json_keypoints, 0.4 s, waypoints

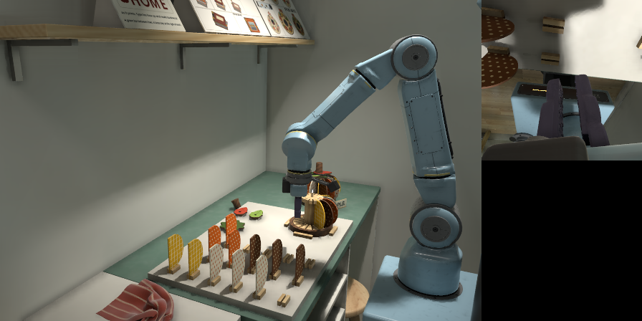R 391 93 158, 0 0 -100, 35 -94 0, 13. Base. Camera 47 1084 581, 45 -86 -26, -89 -46 0
{"arm": {"points": [390.0, 92.8, 277.6, 384.7, 108.0, 157.6, 396.4, 77.1, 157.7]}, "base": [0.0, 0.0, 0.000]}

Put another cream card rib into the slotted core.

{"arm": {"points": [398.6, 211.1, 277.0, 383.6, 218.1, 157.0, 413.2, 203.5, 157.0]}, "base": [0.0, 0.1, 0.000]}
